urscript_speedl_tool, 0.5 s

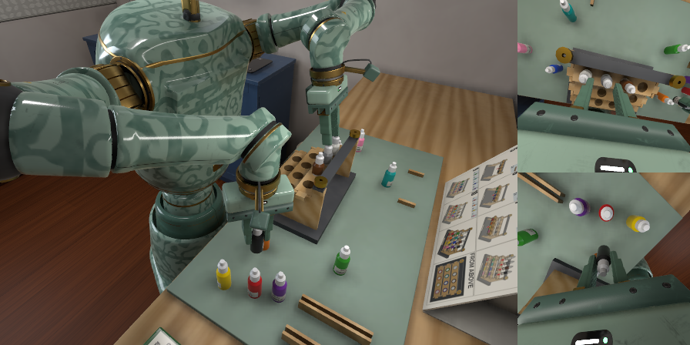R 4 434 355, 0 100 0, -97 0 -25, 24. L 169 348 572, 19 97 -12, -53 0 -85, 36. Base. Camera 1347, 1 63 78, 100 -2 0

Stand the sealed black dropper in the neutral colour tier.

speedl(in_tool([-0.097, -0.148, -0.125, 0.01, 0.01, -0.81]), a=5) # right
rq_move(212) # right
speedl(in_tool([-0.021, -0.187, 0.017, 0.01, -0.32, 0.00]), a=5) # left
rq_move(171) # left
set_base([0.000, 0.000, 0.000])
